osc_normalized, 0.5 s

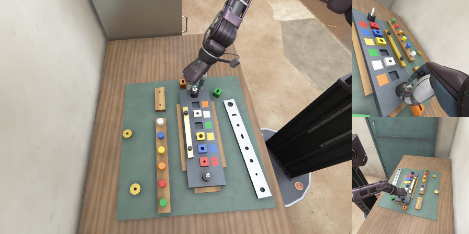R 425 -317 64, 1 0 -100, 99 17 1, 19, tips 13 17 105, 12 62 106, 6 37 56, -8 34 49, -19 35 44. Base. Camera 630 17 599, -16 -43 -89, -91 41 -3

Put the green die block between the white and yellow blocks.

[-0.004, 0.003, 0.304, 0.000, 0.000, 0.000, 0.54, 0.000, 0.000, 0.000, 0.000, -0.007, 0.000, -0.006, 0.000, 0.032, 0.001, -0.001, 0.031, 0.001, -0.007, 0.029, 0.000, 0.000, 0.000]
